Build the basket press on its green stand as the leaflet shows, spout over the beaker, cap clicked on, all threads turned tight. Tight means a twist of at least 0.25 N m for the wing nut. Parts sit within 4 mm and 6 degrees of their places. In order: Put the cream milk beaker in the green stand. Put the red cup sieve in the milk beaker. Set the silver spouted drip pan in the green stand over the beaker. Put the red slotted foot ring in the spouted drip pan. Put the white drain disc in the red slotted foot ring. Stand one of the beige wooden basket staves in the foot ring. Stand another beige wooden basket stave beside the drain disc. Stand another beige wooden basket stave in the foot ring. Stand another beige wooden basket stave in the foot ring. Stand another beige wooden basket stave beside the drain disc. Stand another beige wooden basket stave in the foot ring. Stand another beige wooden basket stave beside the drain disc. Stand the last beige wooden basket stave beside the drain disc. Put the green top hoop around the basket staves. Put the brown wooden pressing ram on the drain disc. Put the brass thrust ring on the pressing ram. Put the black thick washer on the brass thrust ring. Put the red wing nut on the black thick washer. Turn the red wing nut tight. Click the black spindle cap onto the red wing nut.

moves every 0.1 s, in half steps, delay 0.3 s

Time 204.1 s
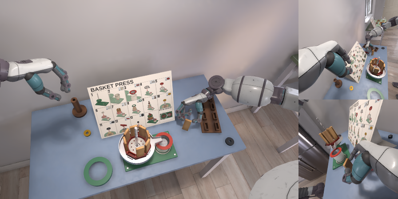C556 R560735370483554418403504522026t525526634i525589635m509555584e687672357 L432641349533594488448507415016t522460653i530424655m506424654e411622228

hold
hold
R500496500
R500474500
R500452500
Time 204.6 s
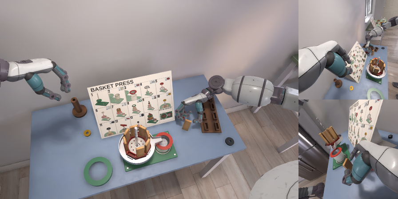C556 R560735370483554418403504522028t524524634i525591635m509554592e687672357 L432641349533594488448507415016t522460653i530424655m506424654e411622228

R500444500m500500501
R499452498502498499500
R496464498509490498500
R492476499519480498500
R489484496529470498500e474480525
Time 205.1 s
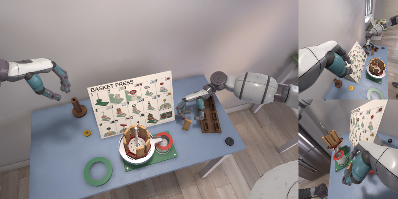C556 R560724370484555418403504522028t524524634i525591635m509554593e689668357 L432641349533594488448507415016t522460653i530424655m506424654e411622228

R490484497536464498500
R492484496541458501500
R495486494545456503500
R497488492545456506500
R498490494544456509500
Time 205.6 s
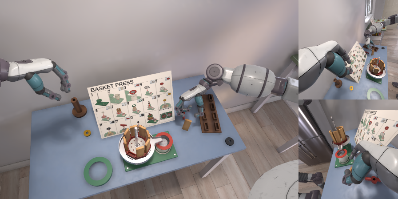C556 R559720370504575434400502496028t524524634i525591635m509554593e683664362 L432641349533594488448507415016t522460653i530424655m506424654e411622228

R500494493543456513500
R502494493541456517500e502482503
R504496492540456520500
R505496494538456524500
R505498494536456528500
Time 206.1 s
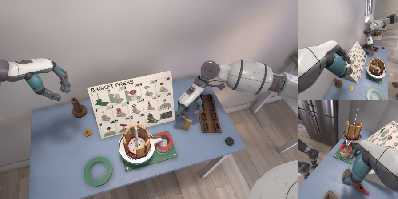C556 R559719370514595473409501458028t524524634i525591635m509554593e680661365 L432641349533594488448507415016t522460653i530424655m506424654e411622228

R508500494535458529500
R508502494531458531500
R509502496528456534500
R510506497525458536500
R510508497522460536500
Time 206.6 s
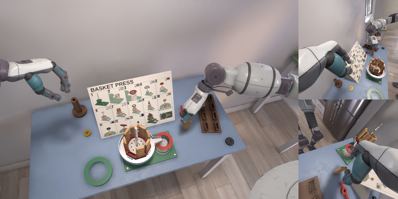C556 R560719370492599508433500426028t524524634i525591635m509554593e687660361 L432641349533594488448507415016t522460653i530424655m506424654e411622228

R508508497517466532500e532498476
R506508498512474526500
R503506500507484515500
hold
hold
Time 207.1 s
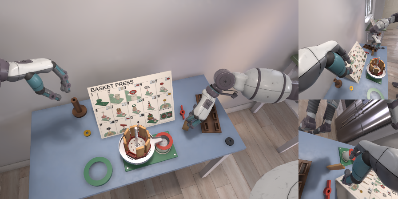C556 R561720370459589517460500408028t524524634i525591635m509554593e696660354 L432641349533594488448507415016t522460653i530424655m506424654e411622227

R500500500
hold
Rt500498504i500505506m499500505
Rt500489514i500516516m499504524
Rt500475519i502529518m497529550
Rt499468514i504528511m497566553
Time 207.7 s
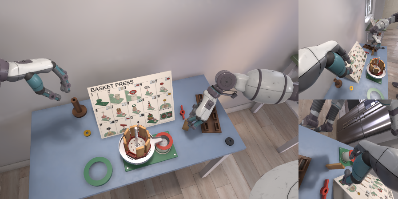C556 R561721369456588517463499407029t524524634i525593637m509554594e696661354 L432641349533594488448507415016t522460653i530424655m506424654e411622228

Rt498474504i505520502m499563534
Rt498486499m501542510
Ri502503499m501520500
Rm500511500
hold
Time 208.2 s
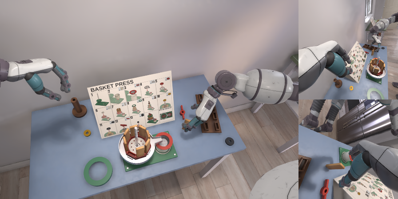C556 R561721369456588517463499407116t522488652i529629654m506619655e696661354 L432641349533594488448507415016t522460653i530424655m506424654e411622228

Rt500501500i500499500m500497500
Rt500504501i500496500m500491500
Rt500508501i500494500m500489500
Rt500510501i500495499m500489500
Rt499511500m500489500
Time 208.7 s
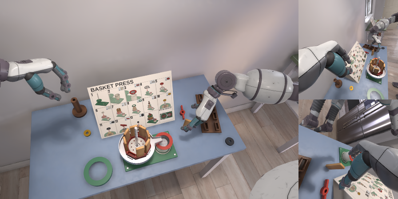C556 R561721369456588517463499407115t522488652i529622656m506625655e696661354 L432641349533594488448507415016t522460653i530424655m506424654e411622228

Rt499510500i500495499m500489500
Rt500510500i500493499m500489500
Rt500511500i500490500m500489500
Rt500512500i500490500m500489500
Rt500511500i500489500m500489500
